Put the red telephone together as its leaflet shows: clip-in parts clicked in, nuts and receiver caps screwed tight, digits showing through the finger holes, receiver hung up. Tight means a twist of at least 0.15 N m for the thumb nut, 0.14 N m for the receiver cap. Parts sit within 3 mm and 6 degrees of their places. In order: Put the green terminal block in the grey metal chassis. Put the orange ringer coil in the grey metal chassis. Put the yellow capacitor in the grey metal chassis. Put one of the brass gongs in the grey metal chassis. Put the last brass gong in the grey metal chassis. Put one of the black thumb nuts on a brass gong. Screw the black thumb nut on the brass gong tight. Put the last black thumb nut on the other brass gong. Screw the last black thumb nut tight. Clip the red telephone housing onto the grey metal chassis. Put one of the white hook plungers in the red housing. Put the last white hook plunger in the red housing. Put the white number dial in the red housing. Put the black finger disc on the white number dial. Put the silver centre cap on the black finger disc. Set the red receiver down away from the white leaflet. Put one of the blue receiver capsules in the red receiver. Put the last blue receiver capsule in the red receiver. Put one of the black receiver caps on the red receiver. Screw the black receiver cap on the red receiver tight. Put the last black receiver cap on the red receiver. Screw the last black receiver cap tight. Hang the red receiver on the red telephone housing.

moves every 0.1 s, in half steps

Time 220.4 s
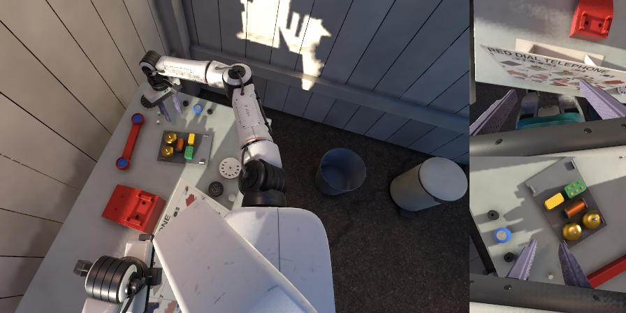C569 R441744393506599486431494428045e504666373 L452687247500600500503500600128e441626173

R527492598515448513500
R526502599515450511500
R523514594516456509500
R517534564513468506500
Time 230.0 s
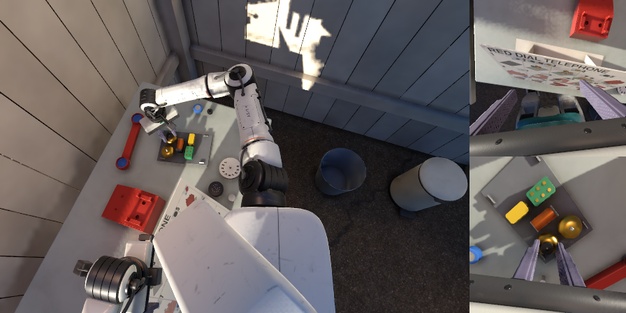C569 R434755373500600500425500433033e506667373 L452687247500600500503500600128e441626173

R500500500500390500500
R500500500499390501500
R500500500499390501500
R500500500500390500500
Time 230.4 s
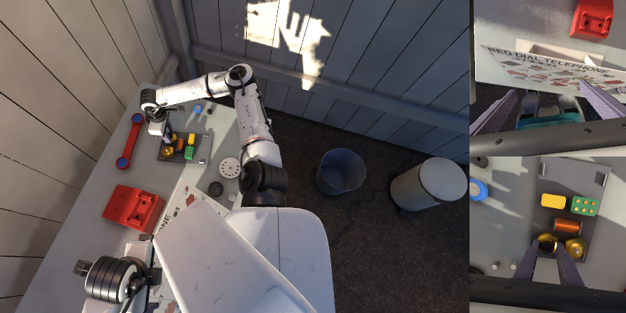C569 R434755373500600500499500400033e506666373 L452687247500600500503500600128e441626173

R500500500500392500500
R500500500500392500500
R500500500500390500500
R500500500500390500500
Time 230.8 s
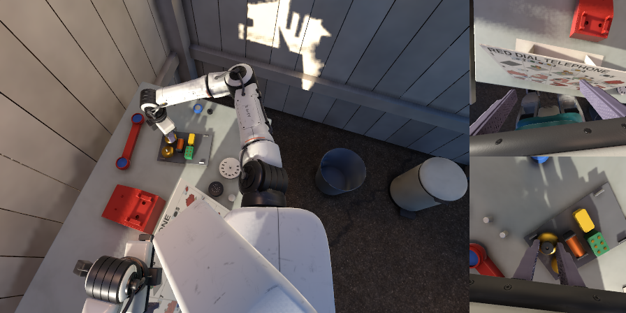C569 R434755373500600500565500424033e506667373 L452687247500600500503500600128e441626173

R500500500499390499500
R500500500499390499500
R500500500500392500500
R500500500500392500500
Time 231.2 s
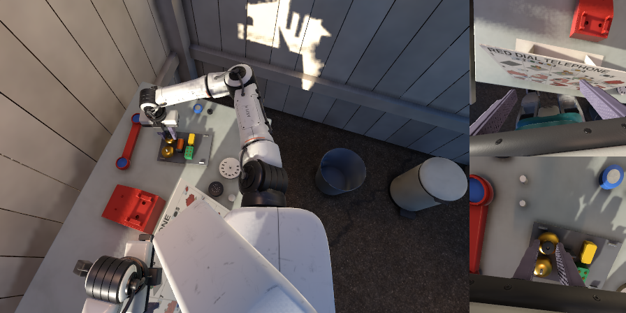C569 R434755373501600500600499508033e506667373 L452687247500600500503500600128e441626173

R500500500500390500500
R500500500499390501500
R500500500499390501500
R500500500500392500500
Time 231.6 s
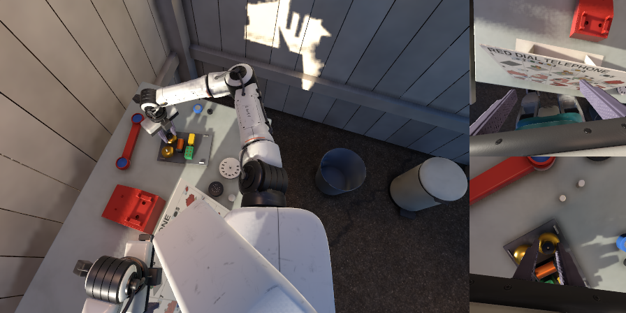C569 R434755373500600499562500579033e507667373 L452687247500600500503500600128e441626173

R500500500500400500500
R500500500500436500500
hold
hold
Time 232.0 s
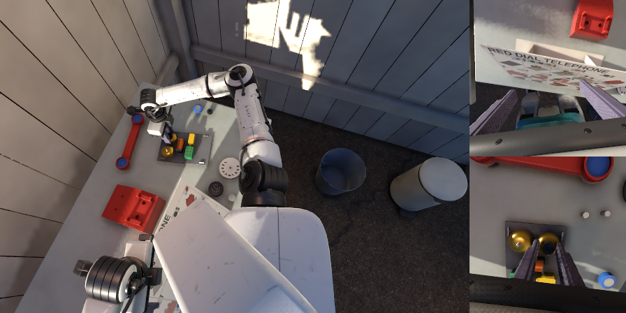C569 R434755373500600500517500598033e506667373 L452687247500600500503500600128e441626173

R500500500500500500485
hold
hold
hold
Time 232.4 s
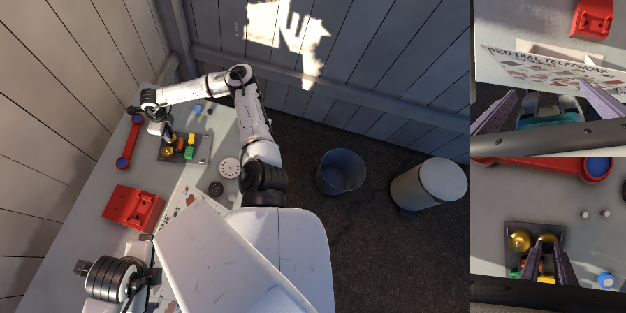C569 R434755373500600500517500598022e506667373 L452687247500600500503500600128e441626173

R499500499500508500500
R499500499500546500500e497496500
R499500499500588500495
R499500499500606500500
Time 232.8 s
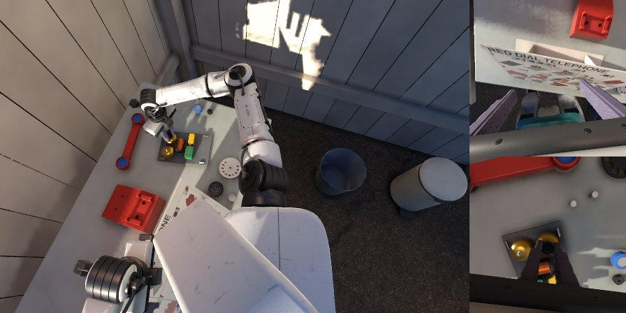C569 R434755373500600500550500587022e506666373 L452687247500600500503500600128e441626173

R500500500500608500500
R500500500500610500500
R500500500500610500500
R500500500500608500500
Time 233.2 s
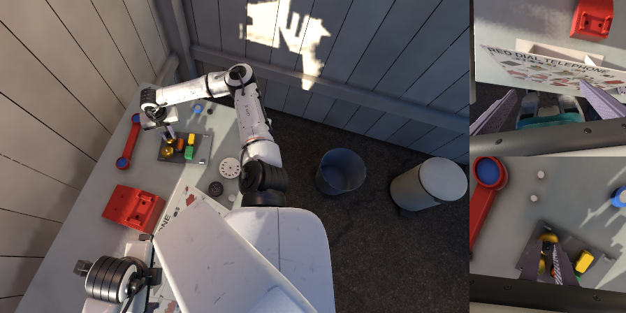C569 R434755373500600500599500512022e506666373 L452687247500600500503500600128e441626173

R500500500501608499500
R500500500501610499500
R500500500500610500500
R500500500500610500500
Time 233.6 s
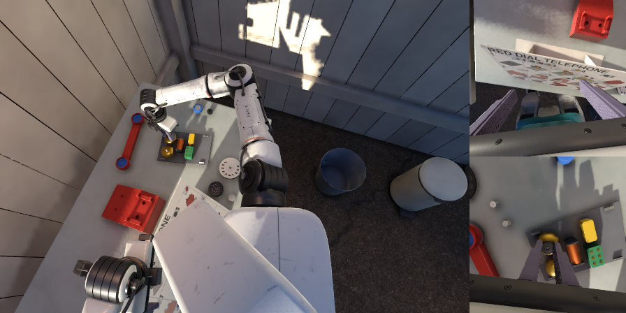C569 R434755373500600500576500435022e506667373 L452687247500600500503500600128e441626173

R501500499500610500500
R501500499500610500500
R501500499500610500500
R501500499500608500500
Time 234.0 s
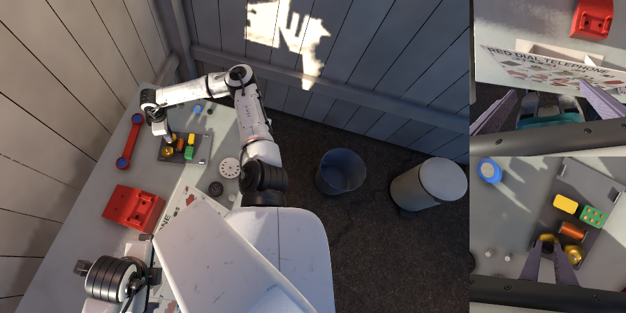C569 R434755373500600500504500400022e506667373 L452687247500600500503500600128e441626173

R501500499500608500500e499492501
R501500499500610500500
R501500499500610500500
R501500499500610500500
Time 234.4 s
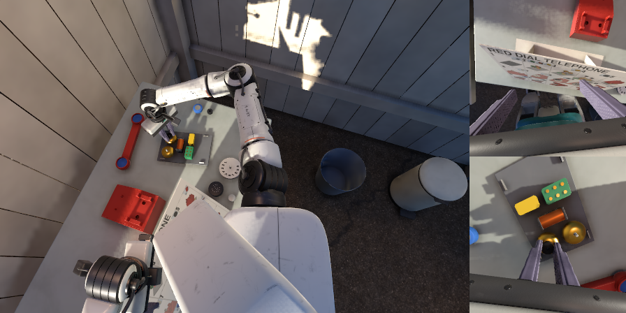C569 R434755373500600500429500430022e506666373 L452687247500600500503500600128e441626173

R501500499500610500500
R501500499500610500500
R500500497500608500500
R500500497500608500500
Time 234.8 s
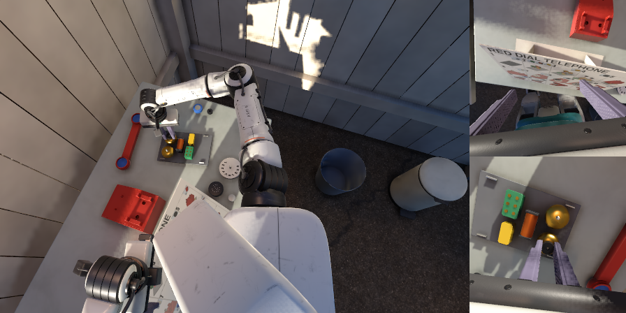C569 R434755373500600500400500505022e506667373 L452687247500600500503500600128e441626173

R500500497500610500500
R500500497500610500500
R500500497500602500500
R500500497500564500500
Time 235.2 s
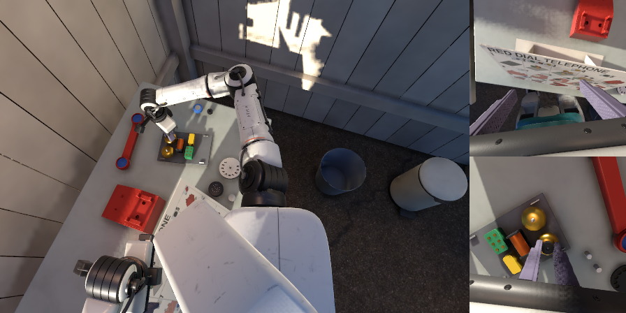C569 R434755373501600500431501573022e506667373 L452687247500600500503500600128e441626173

hold
hold
hold
R500500497500546500500
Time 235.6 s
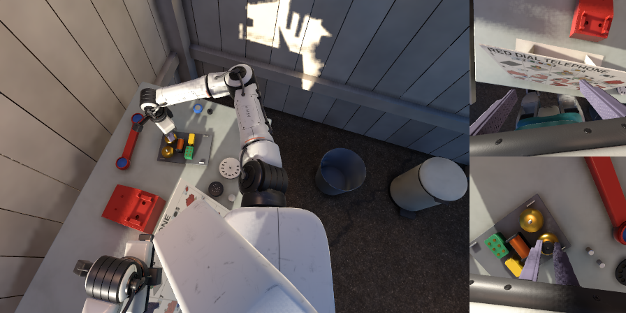C569 R434755373501600500438501578022e506667373 L452687247500600500503500600128e441626173

R500500497500584500500
R500500497500560500500
R499500499500522500500
hold
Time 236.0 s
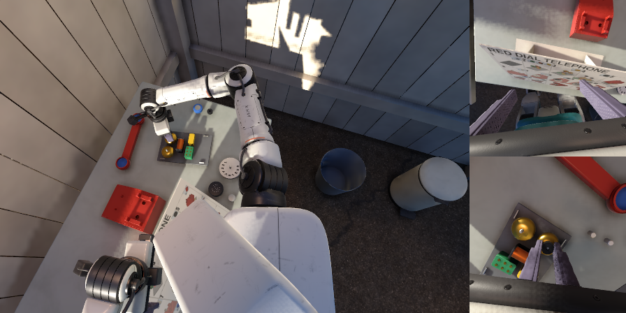C569 R434755373500600499470501596022e506667373 L452687247500600500503500600128e441626173

hold
R499500499500498500511
hold
hold
hold
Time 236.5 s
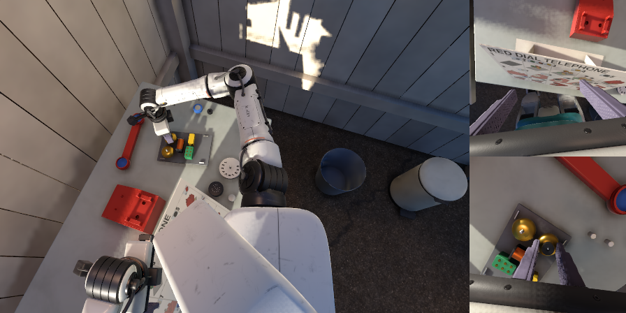C569 R434755373500600499470501595033e506667373 L452687247500600500503500600128e441626173

R501500501500492500500
R501500501500454500500
R500500500500414500500
R500500500500396500500
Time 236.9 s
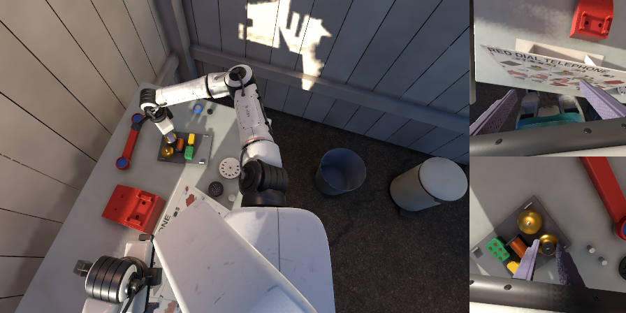C569 R434755373501600499432501573033e506667373 L452687247500600500503500600128e441626173

R500500500501392501500
R500500500501390501500
R500500500500390500500
R500502500499390499500
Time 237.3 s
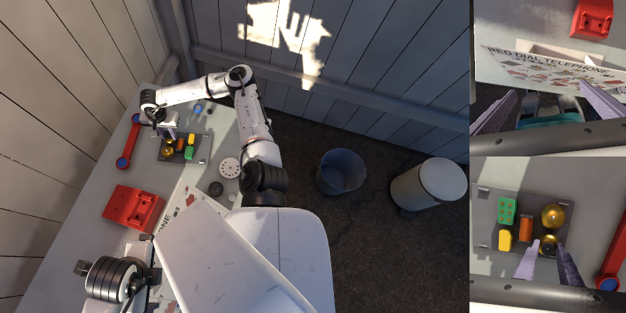C569 R434755373501600500400501499033e506667373 L452687247500600500503500600128e441626173

R500500500500390500500
R500500500499390501500
R501500501499392501500
R500500500500392500500
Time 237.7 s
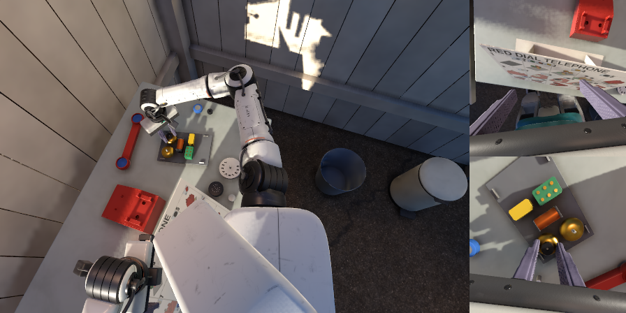C569 R434755373500600500433500426033e506667373 L452687247500600500503500600128e441626173

R500500500500390500500
R500500500500390500500
R500500500500392500500
R500500500499392501500
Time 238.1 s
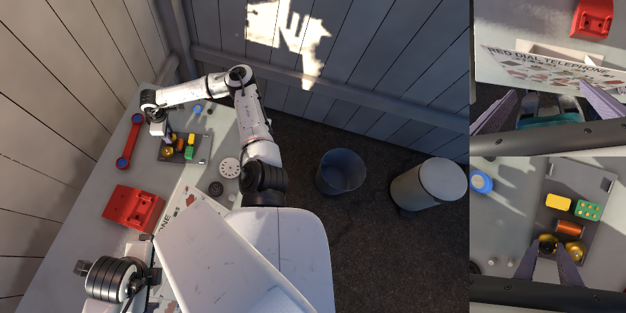C569 R434755373501600500499500400033e506667373 L452687247500600500503500600128e441626173

R500500500499390501500e499492501
R500500500500390500500
R500498500500390500500
R500500500500390500500
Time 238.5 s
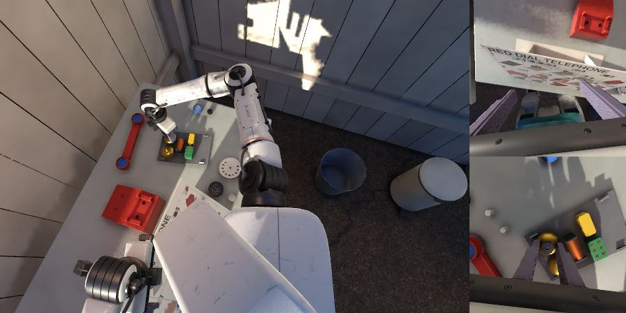C569 R434755373500600500573500432033e506666373 L452687247500600500503500600128e441626173

R500500500500392500500
R500502500500392500500
R500502500499390499500
R500500500499390499500
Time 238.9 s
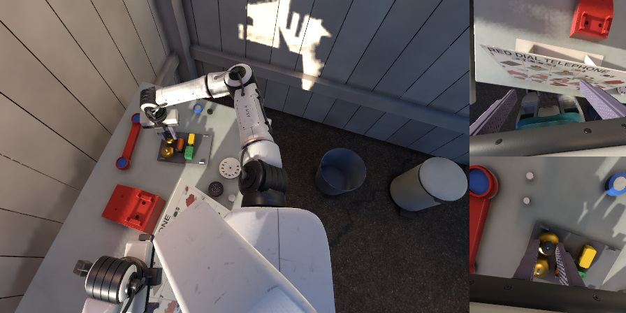C569 R434756373500600500600500508033e506667373 L452687247500600500503500600128e441626173

R500498500500390500500
R500500500500390500500
R500500500500392500500
R500500500499392501500
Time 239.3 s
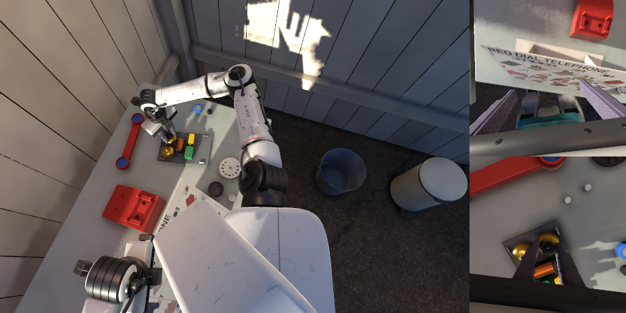C569 R434755373501600500562500579033e506667373 L452687247500600500503500600128e441626173

R500500500499398501500
R500500500500436500500
hold
hold
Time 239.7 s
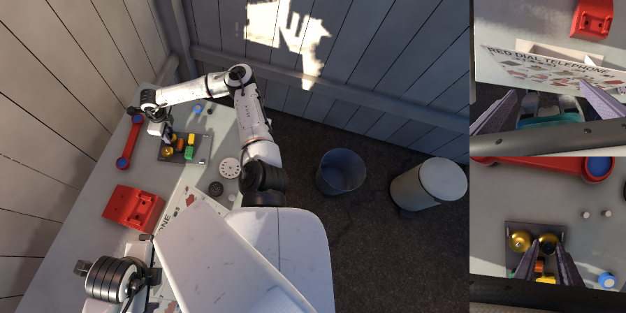C569 R434755373501600500518500598033e506667373 L452687247500600500503500600128e441626173

R500500500500500500485
hold
hold
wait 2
R500500500
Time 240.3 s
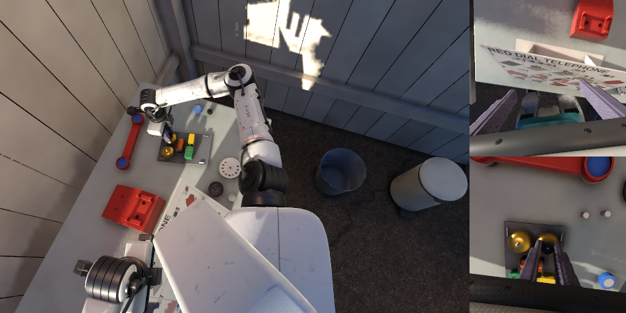C569 R434756373501600500517500598024e506667373 L452687247500600500503500600128e441626173

R500500500500508500494
R500500500500546500500
R500500500500586500500
R500500500500606500500
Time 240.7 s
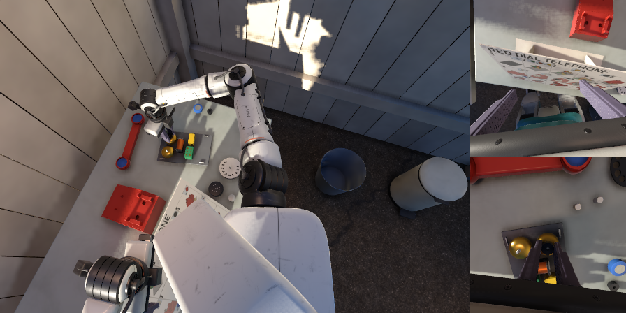C569 R434756373500600500549500587024e506667373 L452687247500600500503500600128e441626173

R500500500500610500500
R500500500500610500500
R500500500501608499500
R500500500501608499500
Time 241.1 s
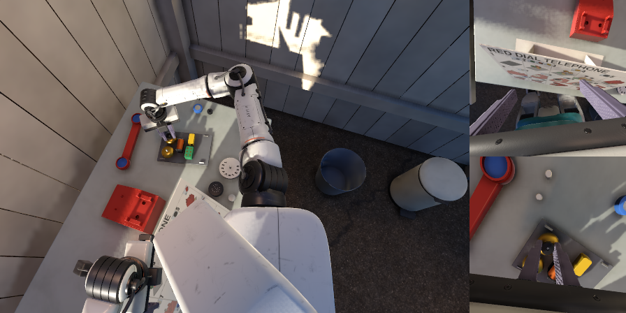C569 R434756373500600500595500533024e506667373 L452687247500600500503500600128e441626173

R500500500500610500500e497496500
R500500500500610500500
R500500500500610500500
R500500500501610499500
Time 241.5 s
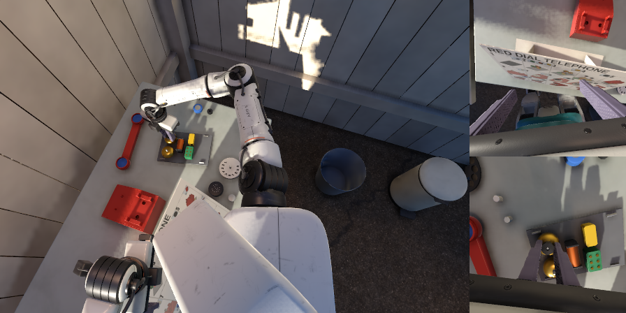C569 R434756373500600500583500444024e506666373 L452687247500600500503500600128e441626173

R500500500501610499500
R500500500500610500500
R500500500500608500500
R500500500500608500500
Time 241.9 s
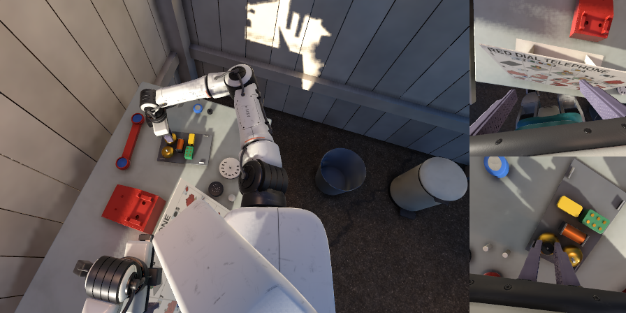C569 R434756373500600500514500401024e506667373 L452687247500600500503500600128e441626173

R500500500500610500500
R501500499500610500500
R501500499500610500500
R501500499501610499500
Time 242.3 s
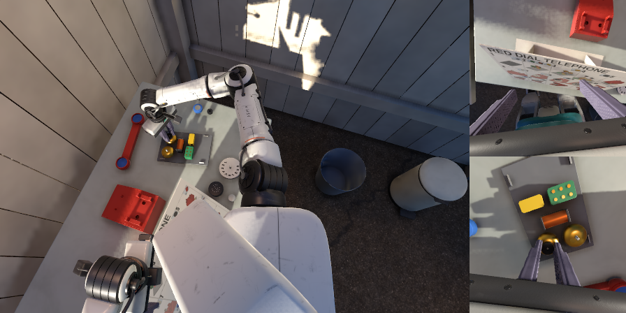C569 R434756373500600500436500423024e506667373 L452687247500600500503500600128e441626173

R501500499501608499500
R501500499500608500500
R501500499500610500500
R501500499501610499500e497496500
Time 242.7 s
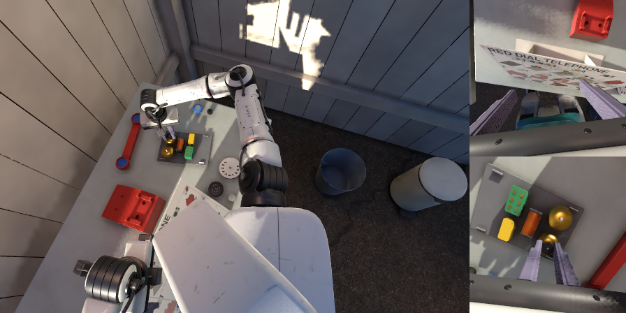C569 R434756373500600500400500494024e507667373 L452687247500600500503500600128e441626173

R501500499501610499500
R501500499499610499500
R501500499499610499500
R500500500499608499500
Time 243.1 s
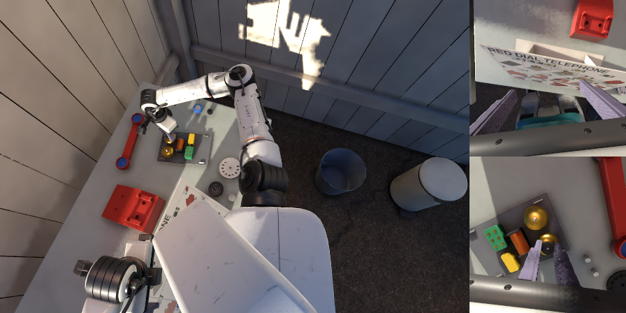C569 R434756373500600500429500570024e506667373 L452687247500600500503500600128e441626173

R500500500500602500500
R500500500500564500500
R500500500500522500500
hold
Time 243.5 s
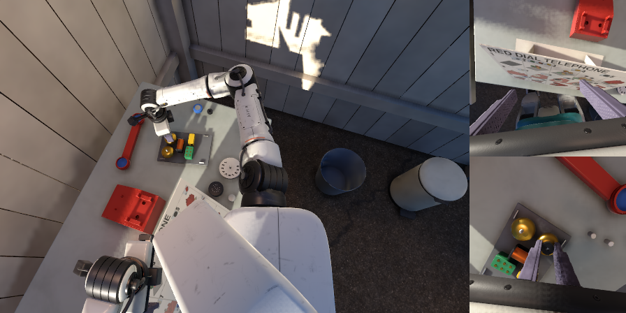C569 R434756373500600500470500595024e506667373 L452687247500600500503500600128e441626173

hold
R500500500500500500510
hold
hold
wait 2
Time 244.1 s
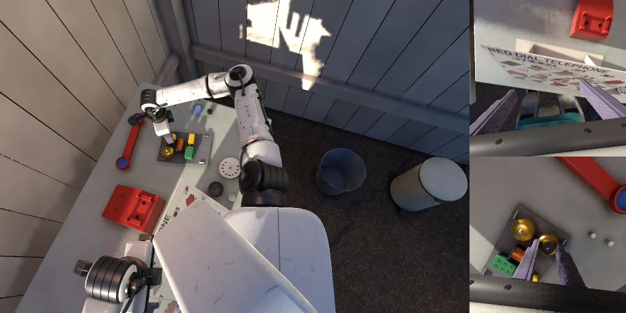C569 R434756373500600500470500595034e506667373 L452687247500600500503500600128e441626173

hold
R500500500500492500500
R500500500500456500500
R500500500500418500500
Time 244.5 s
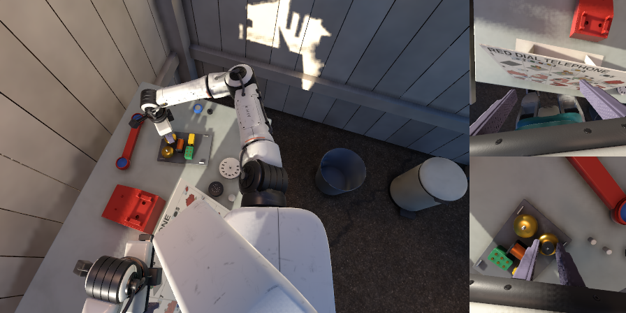C569 R434756373500600500457500590034e506667373 L452687247500600500503500600128e441626173

R500500500500400500500
R500500500500398500500
R500500500500396500500
R500500500500396500500
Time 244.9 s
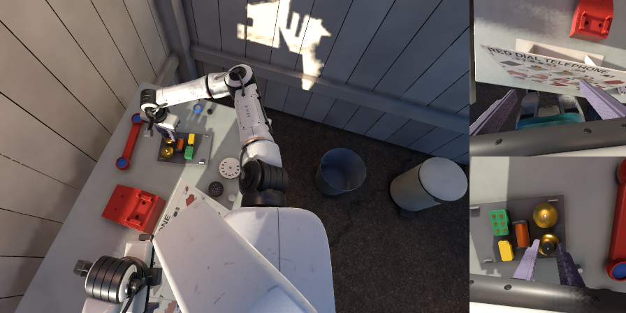C569 R434756373500600500406500535034e506667373 L452687247500600500503500600128e441626173

R500500500500396500500
R500500500500396500500
R500500500500396500500
R499500499500396500500
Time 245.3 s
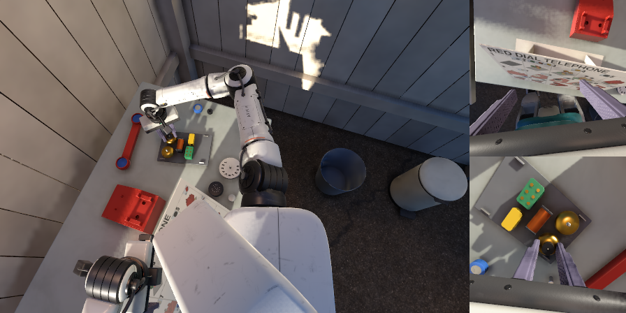C569 R434756373501600500414501449034e506667373 L452687247500600500503500600128e441626173

R499500499499396501500
R500500500499398501500
R501500501500398500500
R500500500500396500500
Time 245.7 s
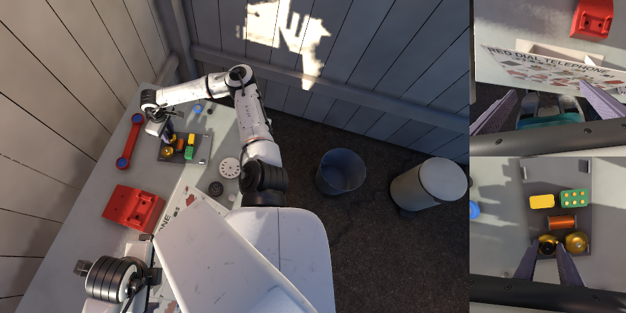C569 R434756373500600500475500403034e506667373 L452687247500600500503500600128e441626173

R500500500500396500500
R500500500500396500500
R500500500500396500500
R500500500500396500500
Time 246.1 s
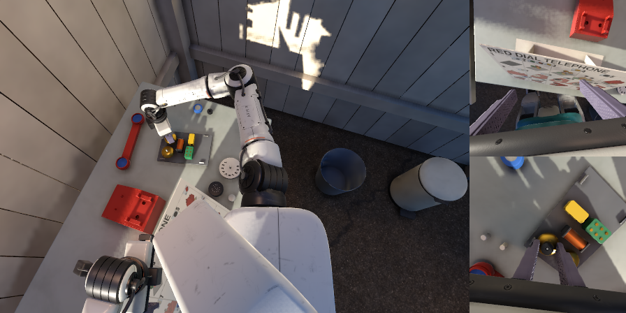C569 R434756373500600500551500414034e506667373 L452687247500600500503500600128e441626173

R500500500499396499500
R500500500499398499500e497496500
R500500500499398501500
R500500500499396501500
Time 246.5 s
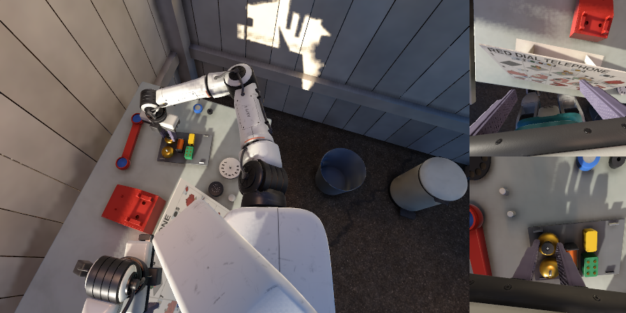C569 R434756373500600500597500475034e506666373 L452687247500600500503500600128e441626173

R500500500500396500500
R500500500500396500500
R500500500500396500500
R500500500500396500500
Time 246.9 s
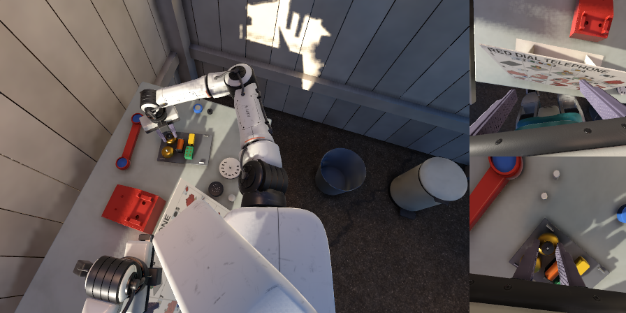C569 R434756373500600500586500551034e506666373 L452687247500600500503500600128e441626173

R500500500500396500500
R500500500500404500500
R500500500500440500500
hold
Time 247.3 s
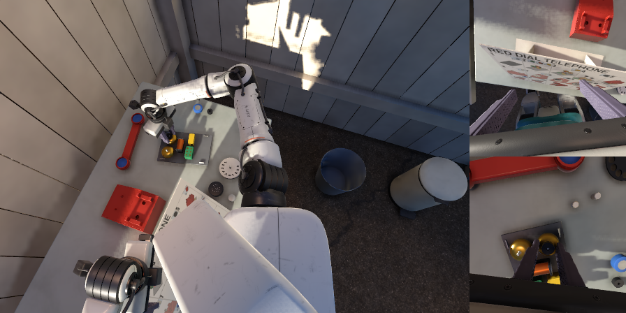C569 R434756373500600500546500589034e506667373 L452687247500600500503500600128e441626173

hold
R500500500500500500484
hold
hold
hold
